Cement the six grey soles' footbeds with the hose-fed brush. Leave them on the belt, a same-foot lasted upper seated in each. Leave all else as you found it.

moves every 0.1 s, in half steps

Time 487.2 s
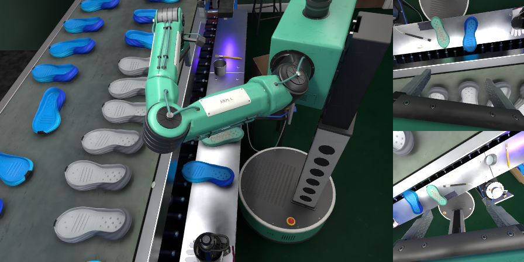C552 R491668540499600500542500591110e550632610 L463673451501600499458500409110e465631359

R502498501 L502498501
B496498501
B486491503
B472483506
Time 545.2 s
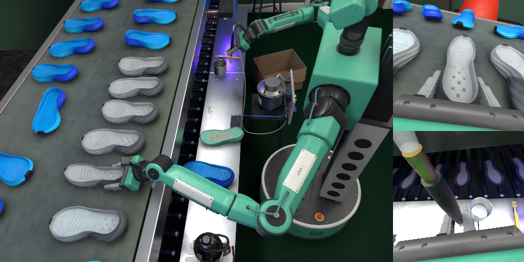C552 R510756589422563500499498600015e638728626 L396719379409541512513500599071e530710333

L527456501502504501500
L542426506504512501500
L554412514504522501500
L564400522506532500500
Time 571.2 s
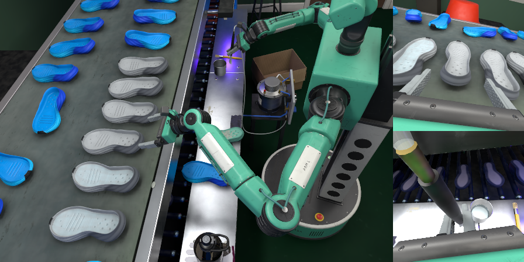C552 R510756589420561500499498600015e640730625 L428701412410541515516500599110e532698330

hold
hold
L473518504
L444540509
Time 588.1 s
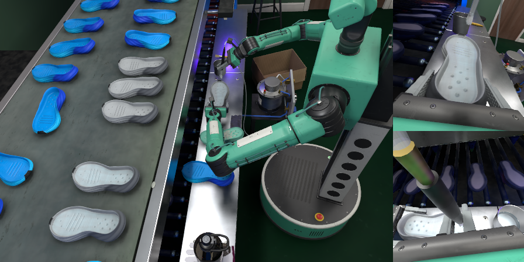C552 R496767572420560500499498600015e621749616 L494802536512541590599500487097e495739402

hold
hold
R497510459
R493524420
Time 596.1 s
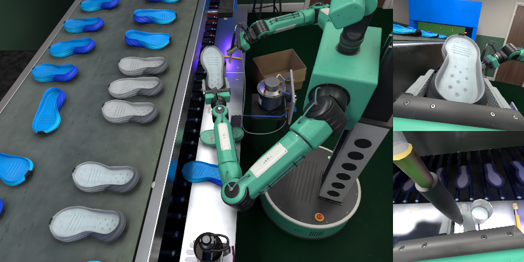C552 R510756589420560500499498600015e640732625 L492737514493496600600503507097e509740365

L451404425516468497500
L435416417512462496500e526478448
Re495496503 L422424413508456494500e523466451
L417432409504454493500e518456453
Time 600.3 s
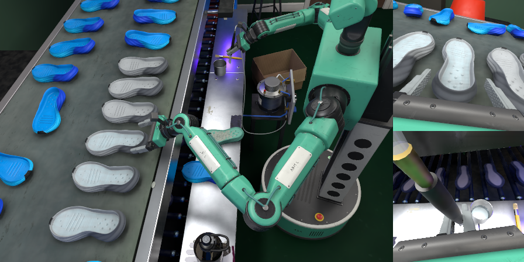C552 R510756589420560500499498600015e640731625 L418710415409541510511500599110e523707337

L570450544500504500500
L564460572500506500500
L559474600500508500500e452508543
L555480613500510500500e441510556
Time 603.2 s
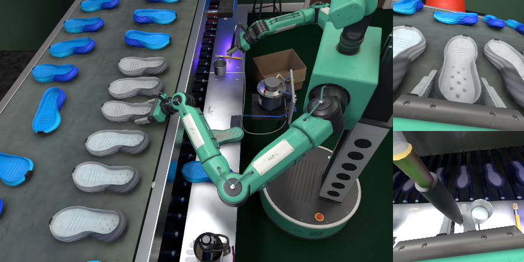C552 R510756589420560500499498600015e640731625 L414719452411541519521500598085e504717360

L503498499500500500490
L503498499500500500490
L503498499500500500490
L503498499500500500490
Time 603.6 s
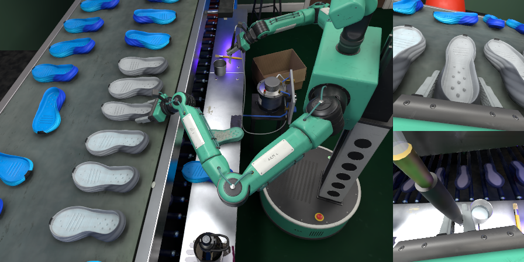C552 R510756589420560500499498600015e640731625 L414719452411541519521500598073e504717360

L501498498500500500490
hold
hold
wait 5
L513476498501500503500
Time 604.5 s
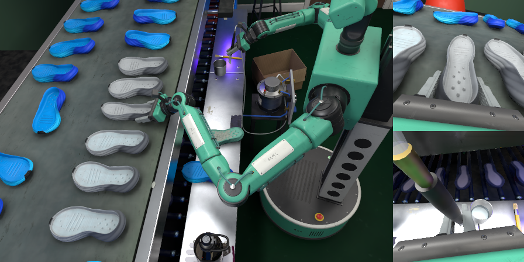C552 R510756589420560500499498600015e640731625 L414719452411541519521500598070e504717360

L527454501503500505500
L540432511507500511500
L551420525511498516500
L558408541518498523500
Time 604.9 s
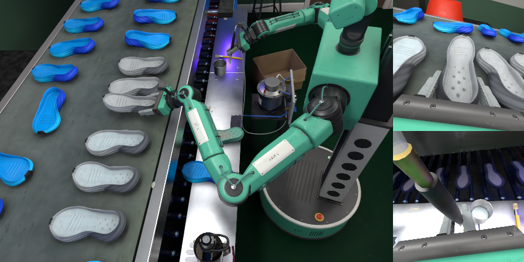C552 R510756589420560500499498600015e640731625 L421707454408534520521497598070e503715360

L563404551522498528500
L569412559523502531500
L573430565521510532500
L578460568518520529500
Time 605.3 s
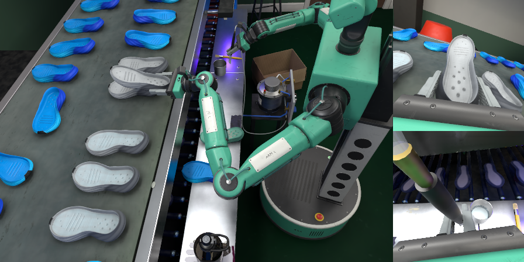C552 R510756589420560500499498600015e640731625 L434690467404511526524486596070e500716366

L582492570513532525500
L586528571508544522500
L592554571502552520500
L596572572498556518500
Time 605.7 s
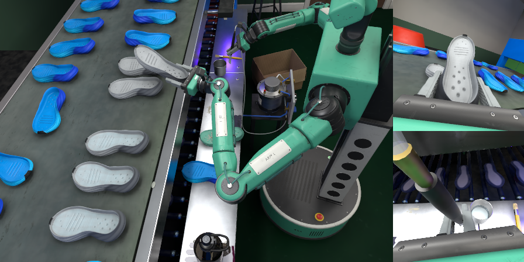C552 R510756589420560500499498600015e640731625 L452694482415494553553486584070e503723364

L596578572496560518500
L599580571497560516500
L599582569495560515500
L599584569495558515500
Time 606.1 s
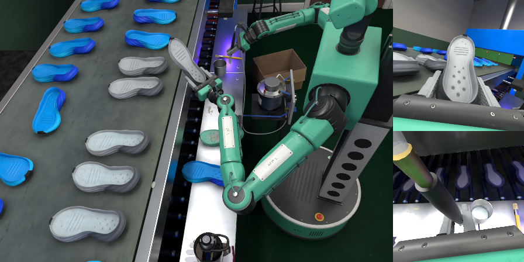C552 R510756589420560500499498600015e640731625 L470708495441487580581494559070e509732360

L594586567495556515500
L581594565490552511500
L564602561485544508500
L544612559478534503500
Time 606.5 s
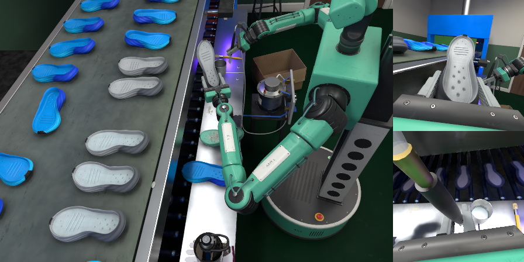C552 R510756589420560500499498600015e640731625 L490729511480490598598506520070e511742365

L526620555473526499500
L511624554470522496500
L506628553468518496500
L502628551466514495500
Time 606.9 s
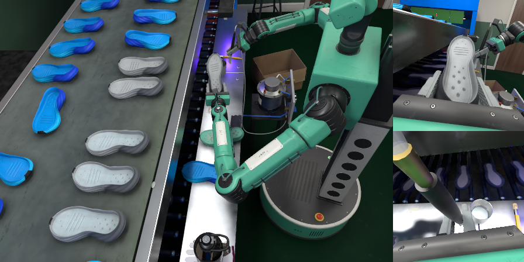C552 R510756589420560500499498600015e640731625 L494755523497510599600506502070e502737376

L500628551466514495500
L501624547468514496500
L501618540470512496500
L502606530476508496500
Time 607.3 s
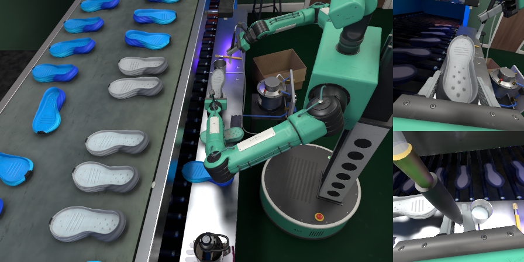C552 R510756589420560500499498600015e640731625 L494782533508533594600502491070e493730394

L501592522484506497500
L501576511492504499500
L501560503496502501523
L501542498
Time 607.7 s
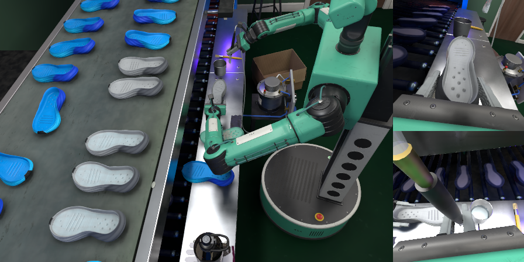C552 R510756589420560500499498600015e640731625 L493799536512541590599500487084e494735402

L503528499
L501512498
hold
hold
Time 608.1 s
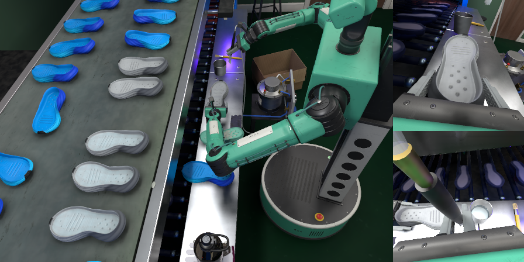C552 R510756589420560500499498600015e640731625 L494803536511541590599500487093e495739402

L501498498
R498500493
R480512466 L501498498500500500497
R458526435 L501498498500500500509
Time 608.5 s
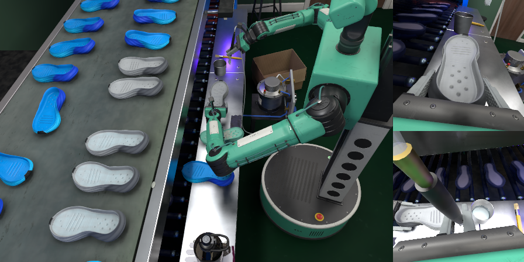C552 R508757587420560500499498600015e638733624 L494803536511541590599500488093e495739402

R441538411
R436544401
R441548394 L501498498
R451552395e415572440
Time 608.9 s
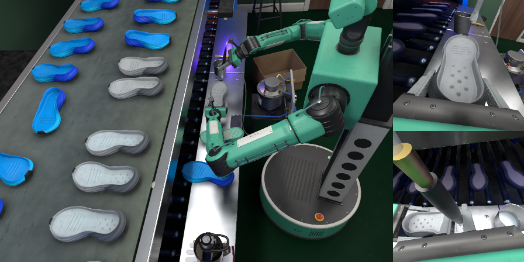C552 R496766567420560500499498600015e619751614 L494803536511541590599500488093e495739402

R464554406
R475550422500500500500
R487544443
R496534461
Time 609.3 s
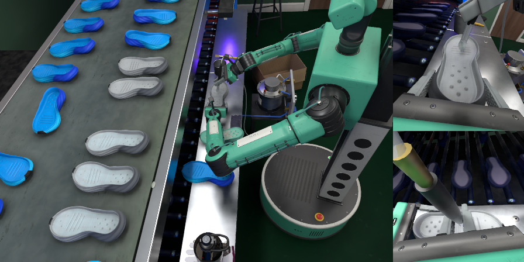C552 R489777551420560500499498600015e609762603 L494803536511541590599500488092e495739402

R500520481
hold
hold
R503502499
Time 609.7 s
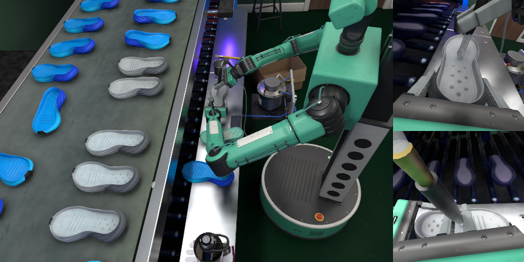C552 R489779548420560501499498600015e608764601 L494803536511541590599500488093e495739402

hold
hold
R509506556
R520510610
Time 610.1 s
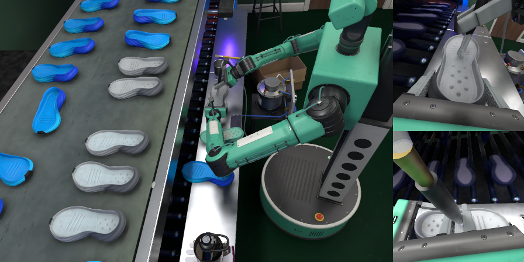C552 R490780551420559500499499600015e610763603 L494803536511541591599500488093e495739403

R542506632e580436569
R557500612
R553498556
R540502492
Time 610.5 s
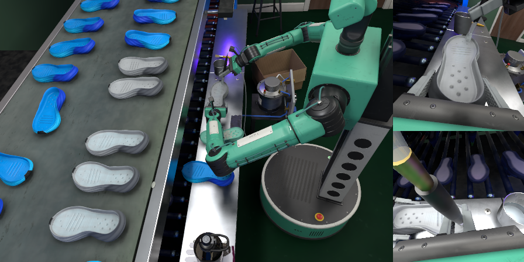C552 R499780572419559499499499600015e626752615 L494802536511541590599500488093e495739402

R517504419
R494502367
R458494349e394574420
R435492354e376562410
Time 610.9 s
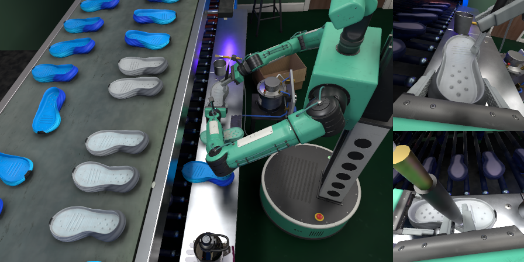C552 R497780551420560501499497600015e616763605 L494803536511541590599500488093e495739402

R458494355e395554410
R494494361498500499500e427548415
R489494393
R458496435
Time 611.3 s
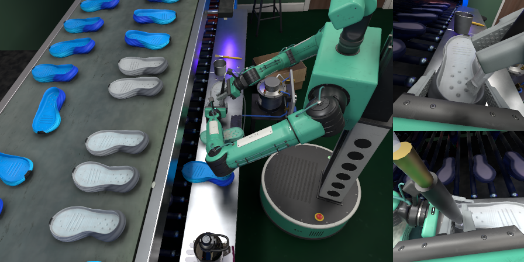C552 R491778524420560501500498600015e598773587 L494803536511541590599500488093e495739402

R439500494
R447502545
R483504602
R514508640e568460588
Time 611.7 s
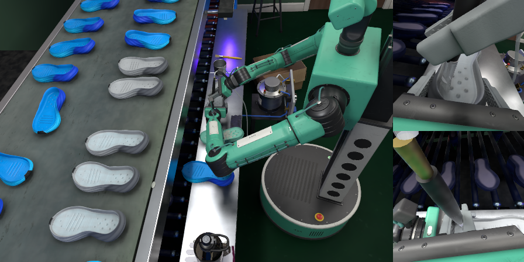C552 R481778531420560500499499600015e595770589 L493803536512541591599500487093e495739403

R514512661e572448594
R500514664e559442581
R520510654
R560506636
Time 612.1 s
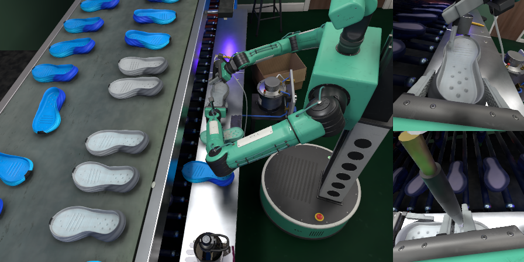C552 R484780562420560499499500600015e610759606 L494803536511541591599500488093e495739402

R590498583
R597496524
R574504455
R536508405
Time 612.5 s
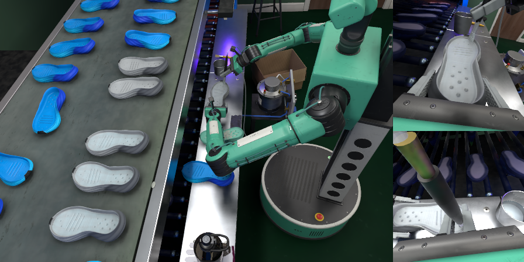C552 R499780572419559500499499600015e627754613 L494802536511541590599500488092e495739402

R487504369e431562443
R447494356e389566423
R433494349e375564407
R443494354e389556402
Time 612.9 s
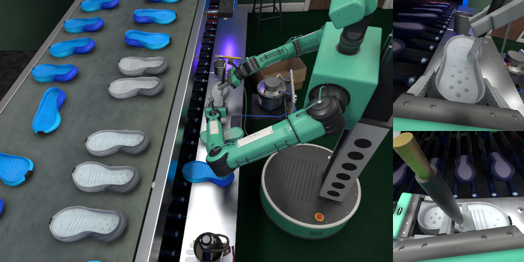C552 R493779543420560501499497600015e608767599 L494803536511541591599500488095e495739402

R486496379e435542423 L502496501500500500497
R520498410
R501498439
R458500463 L502496501500500500505
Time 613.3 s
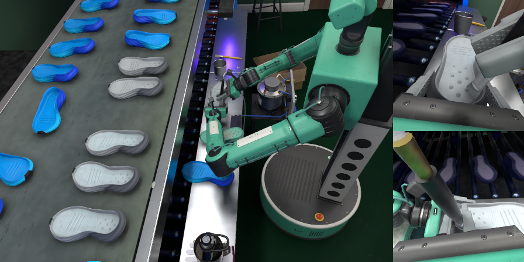C552 R492778525420560501500497600015e598773586 L494803536511541591599500488096e495739402

R437502506
R451504553
R489508608e539470566
R523510645e574460592
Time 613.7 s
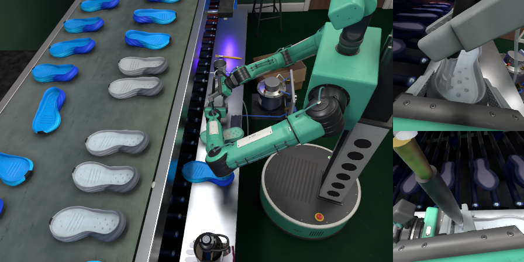C552 R481778532420560499499499600015e596770589 L493803536511541590599500488097e495739403

R517514664e574450592
R496514663e557444576
R517510649e569444572
R559506625
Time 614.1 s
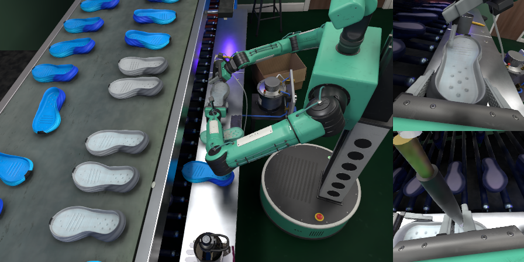C552 R483780564420560499499500600015e610759606 L494803536511541590599500488097e495738403

R573500571
R556500517
R517504449
R486506396
